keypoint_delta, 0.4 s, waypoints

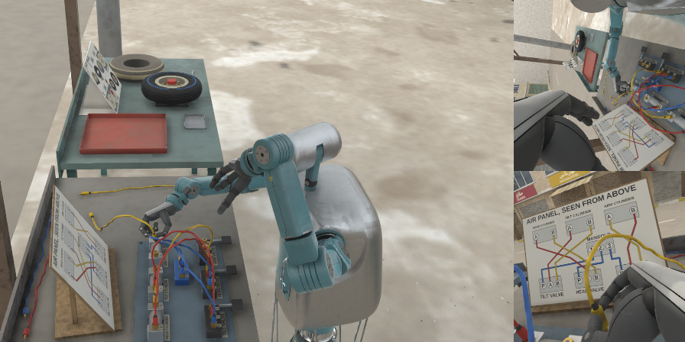R -261 1188 1610, 7 54 -84, -100 2 -7, 2, tips 19 34 106, 18 58 108, 7 45 62. L -40 761 1212, -57 81 -13, 14 -6 -99, 96, tips 15 12 123, 21 -106 124, 4 -106 125. Base. Camera 2153, 3 49 87, 100 -7 0

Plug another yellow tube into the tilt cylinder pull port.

R499526433522494502532493498t500509496i502492496m500500500 L500500500
